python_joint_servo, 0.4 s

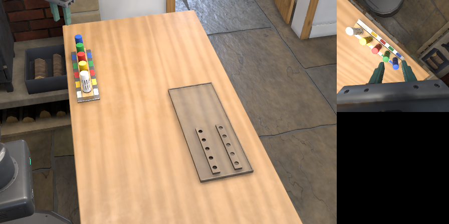R joints -62 32 69 0 79 18, 366 435 220, 0 0 -100, -69 73 0, 41. Torso joints 448. Base. Camera 359 -895 1040, 20 68 -71, 96 -28 0
arm.servo_j([-1.079, 0.551, 1.209, 0.002, 1.382, 0.320])
arm.gripper.move(0.041)
torso.move(0.448)
base.move(0.000, 0.000, 0.000)

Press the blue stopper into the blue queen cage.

finish()
